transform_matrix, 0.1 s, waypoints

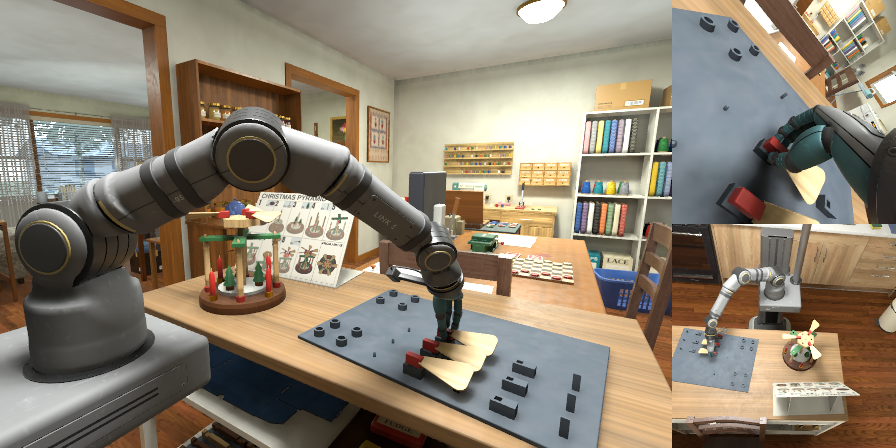R 506 -372 880, 0 0 -100, 99 -15 0, 13, tips 13 27 104, 20 52 105, 5 52 105. Base. Camera -138 -523 1190, 84 53 -16, 53 -85 0
matrix: 0.149 0.989 0.002 0.506 0.989 -0.149 -0.002 -0.372 -0.002 0.002 -1.000 0.880; gripper: 0.013; thumb: 0.013 0.027 0.104; index: 0.020 0.052 0.105; middle: 0.005 0.052 0.105
base: 0.000 0.000 0.000

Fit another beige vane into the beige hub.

matrix: 0.140 0.990 0.001 0.506 0.990 -0.140 -0.003 -0.373 -0.002 0.002 -1.000 0.880; gripper: 0.000; thumb: 0.013 0.029 0.104; index: 0.020 0.047 0.105; middle: 0.005 0.047 0.105
base: 0.000 0.001 0.000
